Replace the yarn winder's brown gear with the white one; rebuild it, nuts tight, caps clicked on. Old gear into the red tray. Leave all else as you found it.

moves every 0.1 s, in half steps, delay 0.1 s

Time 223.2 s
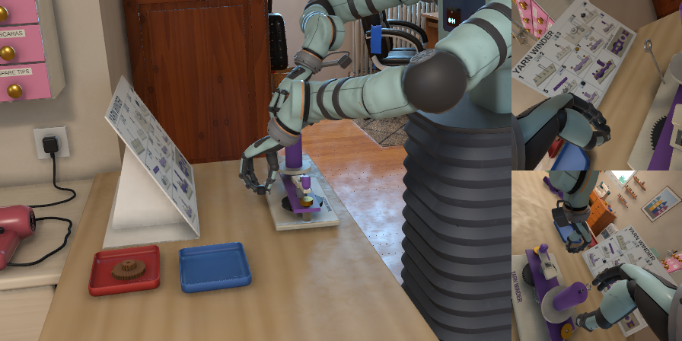C519 R517587578498600501413499451052t513507605i520571605m505571605e544540664 L500609536500600500597500475010t513474604i520452605m506450605e566547471

R495550581499504498500 L542476525
R497562574500506500500 L541480523
R497570565500506500500 L540482521
R496576554 L538484520
R499576540500504500500 L535488519
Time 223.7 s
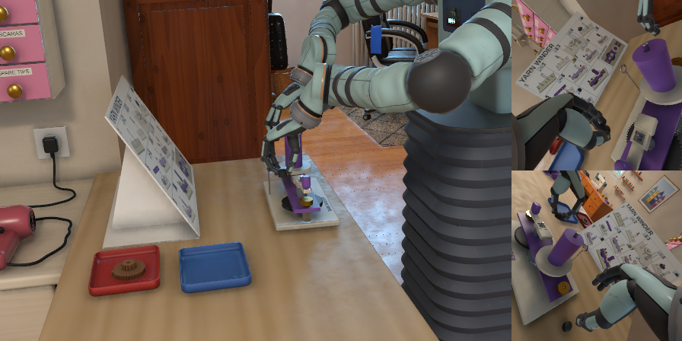C519 R515603599499600500411499455052t513507605i520571605m505572605e557542680 L511603542500600500597500475010t513474604i520452605m506450605e567547470

R501572526500504500500 L532492516
R501556513 L526496514
R500536504500502500500 L521498512
R502516499 L517502508
L511506504
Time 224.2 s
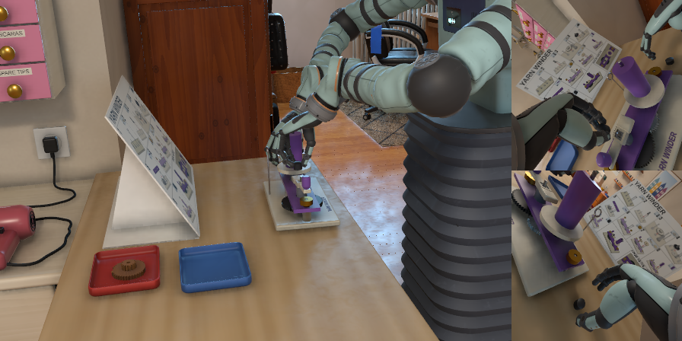C519 R514620606500600500410500457052t513507605i520571605m505572605e562550681 L518602547500600500597500475010t513474604i520452605m506450605e567549471

R502498499 L507508501
L504508500
L502504499
hold
Lt503482494i499508497m499510495
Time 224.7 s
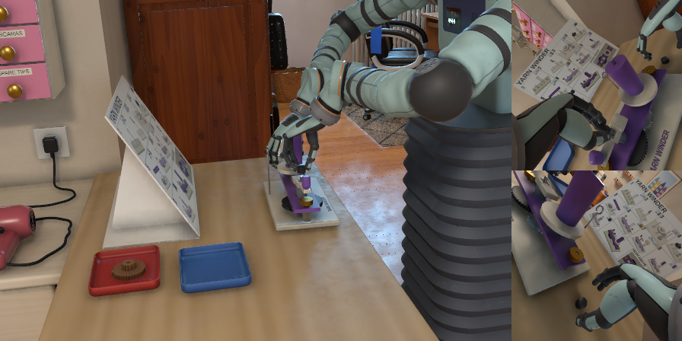C519 R515621606500600500409500458052t513507605i520571605m505572605e563550680 L520604548500600500597500474010t513474604i520452605m506450605e568551471

hold
hold
L502498499
hold
hold
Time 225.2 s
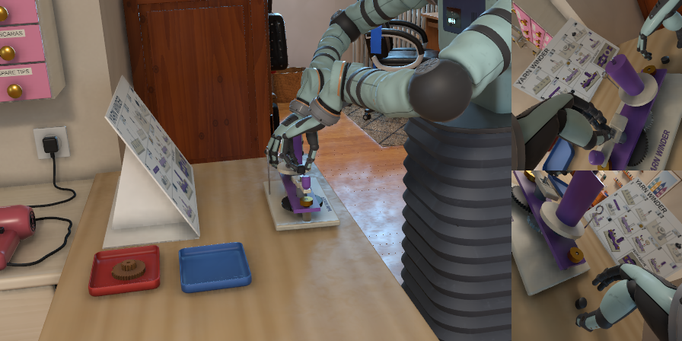C519 R515621606500600500409500458052t513507605i520571605m505572605e562550680 L519604548500600500597500474010t514473604i521452605m506450605e568551471

hold
R503512501t500505500i500495500m500495500 L502502499
R501526502e498510492 L502506499
R500526500t500505500m500495500 L502508499
R502522499t500505500i500495500m500495500 L502508499
R502512499i500495500m500495500
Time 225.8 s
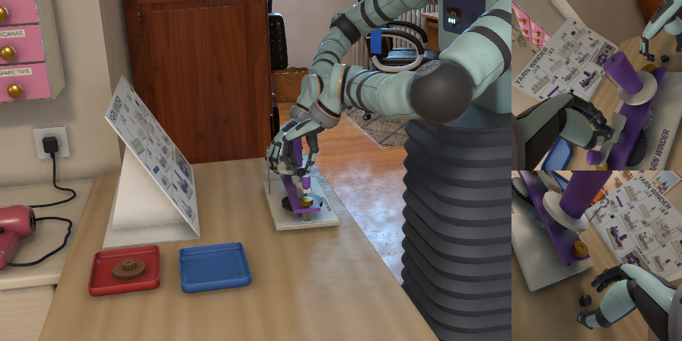C519 R514626606500600500409500458043t513511605i520567605m505567605e563552679 L519606547500600500597500475010t514473604i521452605m506450605e568552472

R502502499t500504500i500495500m500495500
Rt500504500i500494500m500495500
Rt500504500i500494500m500495500 Lt500483494m499509496
Rt500504500i500494500m500495500
Rt500504500i500494500m500495500
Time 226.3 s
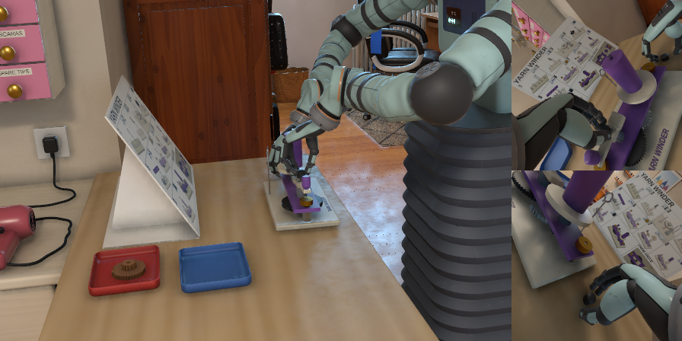C519 R514628606500600500409500458030t513517605i520559606m505560605e563554679 L519607547500600500597500474010t514473604i521452605m505450605e568552472

Rt500505500i500494500m500495500
Rt500505500i500494500m500495500
Rt499505500i500494500m500495500
Rt499505500i500494500m500495500
Rt500505500m500495500
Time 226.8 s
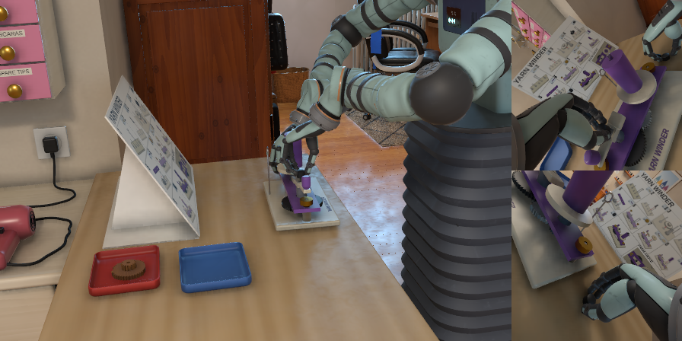C519 R514628606500600500409500458016t513523605i520551606m505553605e563554679 L519607548500600500597500474010t514473604i521452605m505450605e568552472

Rt500502499i499498499m500499499
Rt501508497i499496498m500497498
Rt502515495i498493497m500494497
Rt502519494i498491497m500492497
Rt502517495
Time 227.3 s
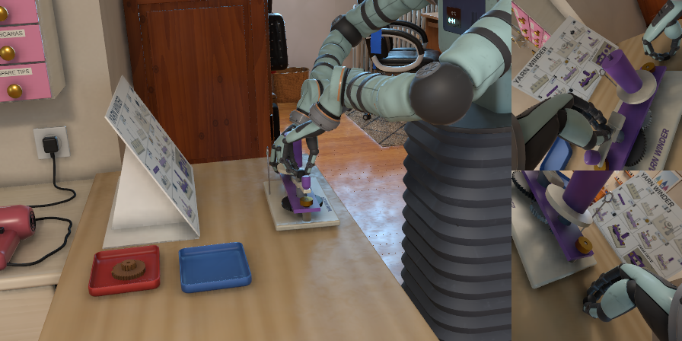C519 R514628606500600500409500458011t513525604i520548605m505550605e563554679 L519607548500600500597500474010t514473604i521452605m505450605e568552472

Rm499492496
Rm499491496
L502500499t501481493e496494500
Ri498491496 L502512499i498509497m500510496
L502520499t501480493
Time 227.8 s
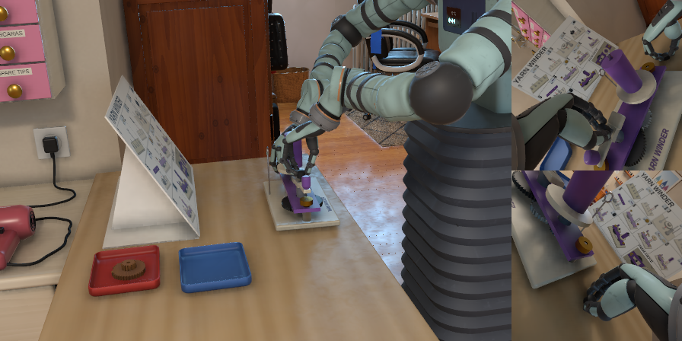C519 R514628606500600500409500458010t513526604i520548606m505550605e563554679 L519607547500600500597500474010t514473604i521452605m505450605e568552472

L502514499
hold
hold
hold
R500484500 L504502498t500490497i499504499m499505498
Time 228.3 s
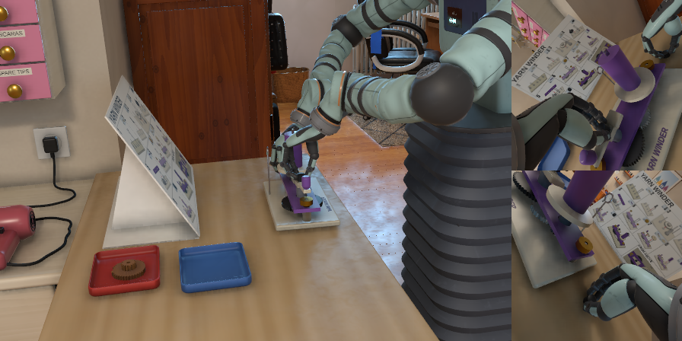C519 R515628606500600500409500458010t513526604i520547605m505550605e563554679 L519609548500600500597500475010t514473604i521452605m505451605e568553472

R502466499 L504498498t500499500i500499500m500500501
R501450497 L502498499t500501500m500499500
R502438495 Lt500502500i500498500m501498500
R503430488t501517494i498492497m500492496 Lt500502500i500498500m500498500
R502426481 L504496498t500502500i500497500m500497500
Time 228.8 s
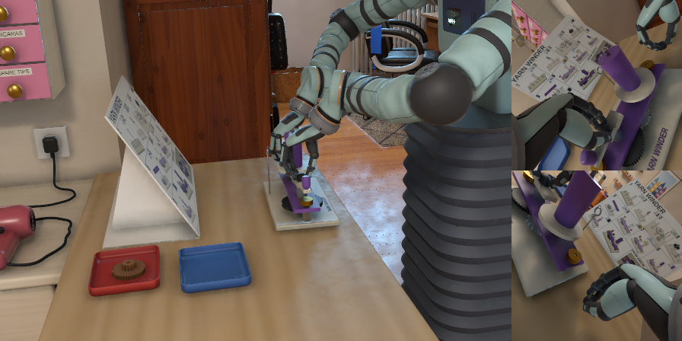C519 R514618606500600500409500458010t513526604i520547605m505550605e562549681 L519609548500600500597500474013t514476605i521450605m505449605e568553472

R504428474e476466496 L502478499t500508500i500489500m500491500
R505430467e473468488 L503460497t499507500i499490500m500490500
R506434460 L505452487t499505500m500493500
R507438453 L506450471500498500500
R507444448 L510452445500496500500
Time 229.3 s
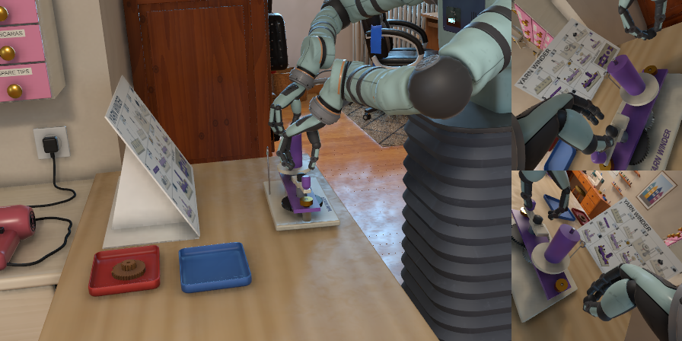C519 R515599598500600500409500458010t513526604i520548605m505550605e556540679 L520602546500600500597500475031t513483605i520440606m506439605e568549470

R506448442 L512456422500496500500
R507456438 L516464409500496500500
R507462438 L516470405500494500500
R506470442 L516476405499494498500
R507478448 L517480407499496498500
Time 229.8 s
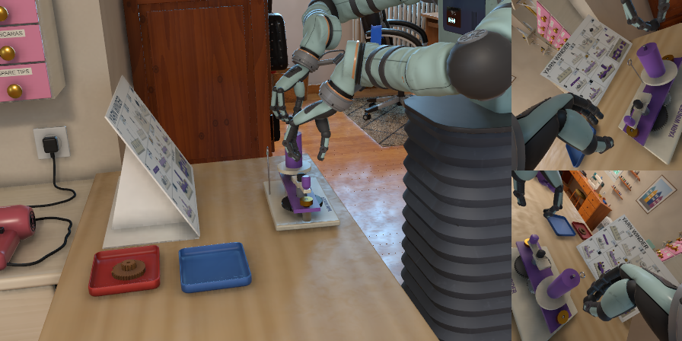C519 R516587582500600500409500458010t513526604i520548605m505550605e546539667 L523591525499600500598501479032t513483605i520439606m505439605e578538453

R506486460t500516494 L514484416500496500500
R505494472 L512490426500496500500e549460467
R503502483 L510496445
R501508493 L507500466499498498500
R500506500 L504502485
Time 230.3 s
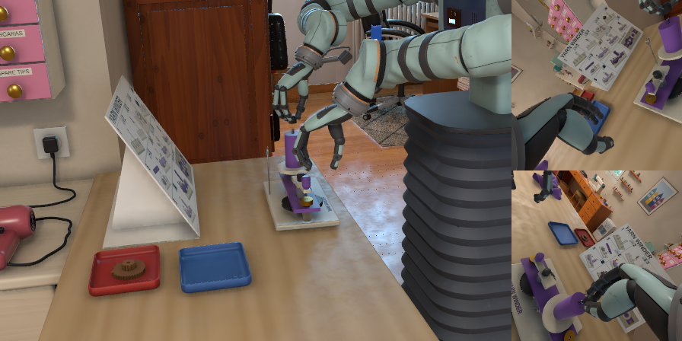C519 R517584572500600500409500458010t512526604i520547605m505550605e541540657 L526589504500600501598500482032t513483605i520439606m505439605e594527442

Re500496500 L503500497
R503498503
hold
hold
hold
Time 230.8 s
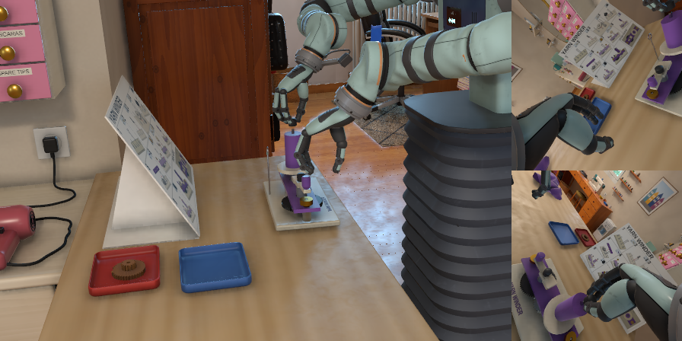C519 R517585572500600500409500458010t512526604i520547605m505550605e541540657 L526589501500600500598500483032t513483605i520439606m505439605e595526441

L501496502
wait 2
R503502501
R502508499
R502510499
R503508501
hold
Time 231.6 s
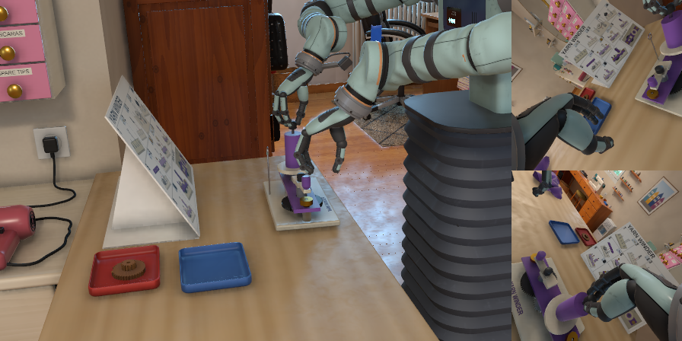C519 R517587571500600500409500458010t512526604i520547605m505550605e541541657 L526589501501600500598500483032t513483605i520439606m505439605e595526441

R503498501
hold
hold
R503512501t501518494i498491497m500491496
R503522501
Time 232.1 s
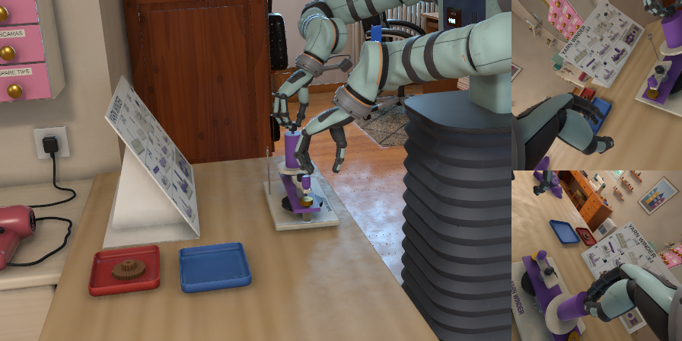C519 R517588571500600500409500458010t512526604i520547605m505550605e541541657 L526589501501600500598500483032t513483605i520439606m505439605e595526441

R501514502
R502510504t501519493
hold
hold
R501504502t501510497i499496498m499495498
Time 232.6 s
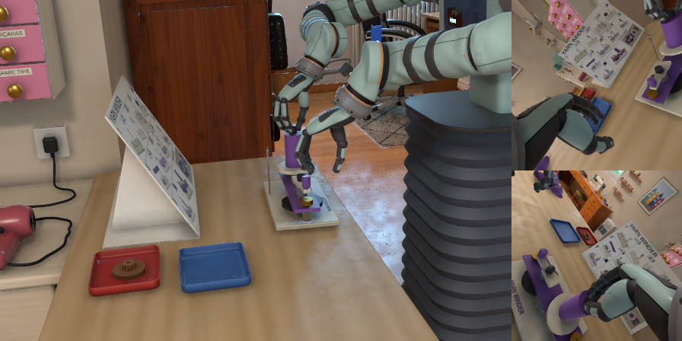C519 R517590571500600500409499458009t512526604i520547605m506550605e542543656 L526589501500600500598500483032t513483605i520439606m505439605e595526441

R502498504t501500500i500501500m500500501
R502498504t500499500m500501500
Rt500498500i500501500m501502500
Rt500498500i500502500m500502500
R503496503t500498500i500503500m500503500
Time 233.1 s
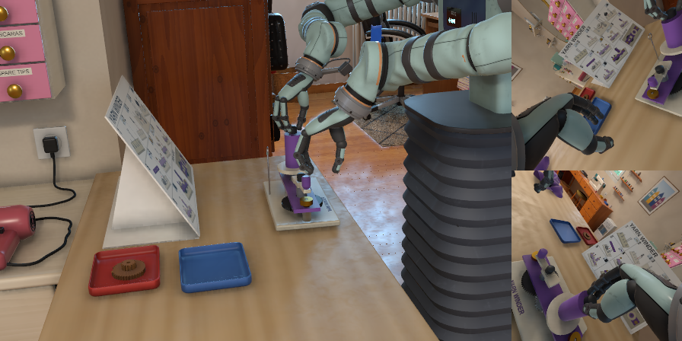C519 R517590571500600500409500458014t512524604i520549605m506552605e541543656 L526589501501600500598500483032t513483605i520439606m505439605e595526441

R503478501t500492500i500513500m500510500
R500458504t500493500i500515499
R498452519500502500500t500495500i500511499
R492454539i500503500
R479460569500504500500
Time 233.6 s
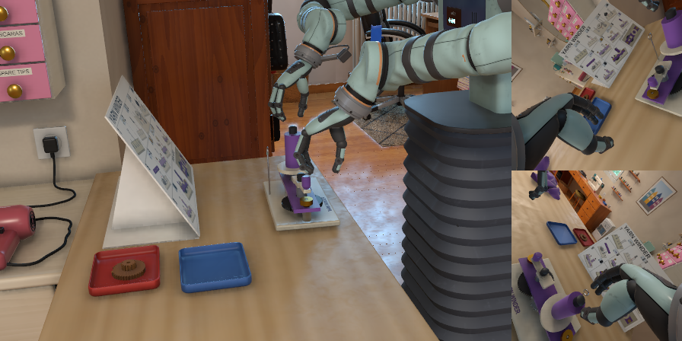C519 R516582574500600500409500458033t512517604i520563605m506561605e541538658 L526589501501600500598500483032t513483605i520439606m505439605e595526441

R471470599500506500500
R467482616500506500500
R464492618500506500500
R467498605500506500500
R473504589500506500500
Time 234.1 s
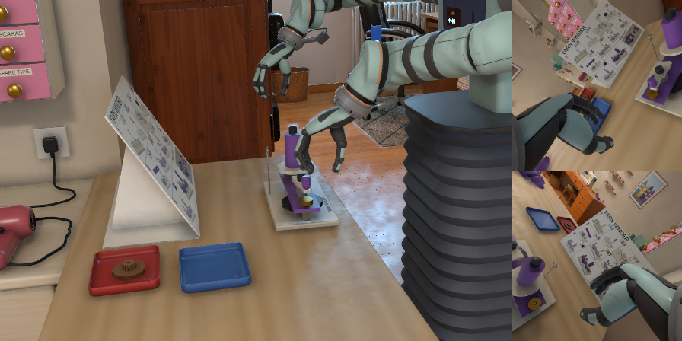C519 R507577602500600499407500463033t512517604i520562605m506562605e552529680 L526589502500600500598500483032t513483605i520439606m505439605e595526441

R482508566502504499500
R489508543
R494506520500502500500
hold
hold
